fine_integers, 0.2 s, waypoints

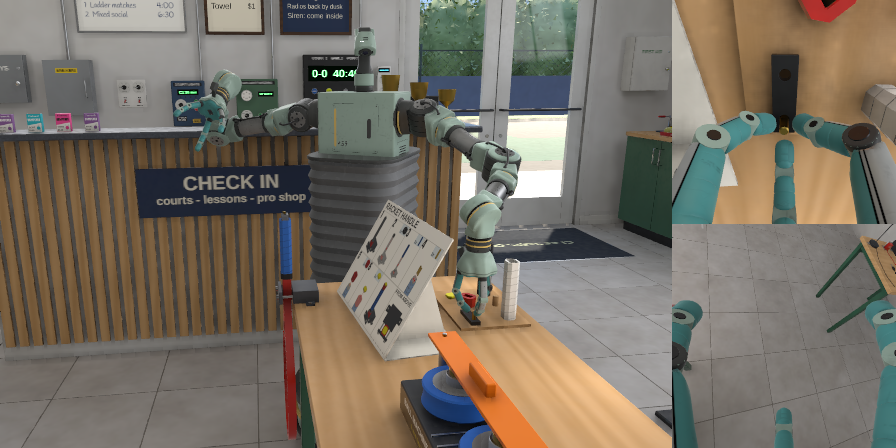R 391 -409 441, 81 7 -59, 3 -100 -7, 142, tips 0 -82 147, 71 41 147, -71 41 147. L 524 491 48, 0 0 -100, -89 45 0, 19, tips 0 17 146, 15 -8 147, -16 -8 147. Base. Camera 1853 718 598, -88 -40 -25, -41 91 -1
39066,-40864,44105,-27282,51,-13842,14210,0,-8182,14668,7070,4080,14674,-7069,4080,14674,52350,49094,4849,16399,-26765,35,1865,0,1741,14635,1482,-823,14685,-1550,-835,14693,0,0,0

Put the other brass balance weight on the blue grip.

39071,-40850,44111,-27274,53,-13863,14210,0,-8180,14669,7068,4079,14675,-7068,4079,14675,52344,49050,4237,16414,-26766,33,1877,0,1679,14647,1488,-837,14682,-1556,-848,14689,8,-2,2
